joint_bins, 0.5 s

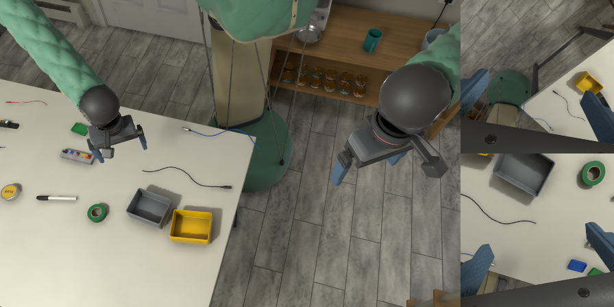R joints 26 112 -47 131 93 -62 26, 440 -596 258, 0 0 -100, 0 -100 0, 110. L joints 105 10 -88 77 103 -98 68, 819 -152 531, 0 0 -100, 0 -100 0, 110. Torso joints 798. Camera 1031 -504 1131, -47 18 -86, 35 94 0

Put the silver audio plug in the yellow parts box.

122 121 122 126 115 135 133 255 128 128 127 129 128 129 128 255 155
